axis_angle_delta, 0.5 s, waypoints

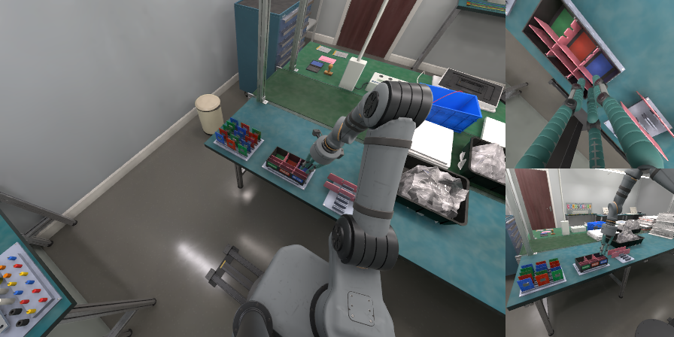R 525 262 849, 0 23 -97, 100 0 0, 19. Base. Camera -2 207 1584, 45 30 -84, 56 -83 0

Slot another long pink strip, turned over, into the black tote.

position: 0.9 -18.4 -1.1; rotation: -1.00 0.00 0.00 35.6
base: 0.0 0.0 0.0
